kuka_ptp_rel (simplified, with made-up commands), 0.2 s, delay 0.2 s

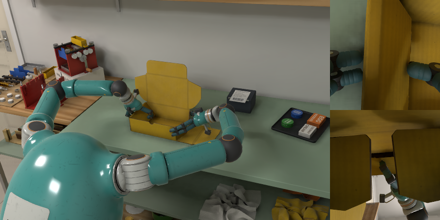R joints 103 69 -72 75 -22 65 7, 597 -109 48, -9 91 -41, -100 -8 3, 126, tips 0 -92 134, 12 89 137, -12 94 134. L joints 115 62 -70 110 -109 77 -7, 595 88 25, 47 -15 -87, 7 -98 20, 47, tips 0 33 130, 12 -32 130, -12 -31 131. Torso joints 330. Base. Camera -652 -838 942, 73 47 -49, 51 -86 -7

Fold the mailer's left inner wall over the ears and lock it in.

L: PTP_REL {A1 0.30, A2 -0.41, A3 -1.05, A4 1.02, A5 -2.84, A6 1.31, A7 1.29}
L: GRIP(45.0)
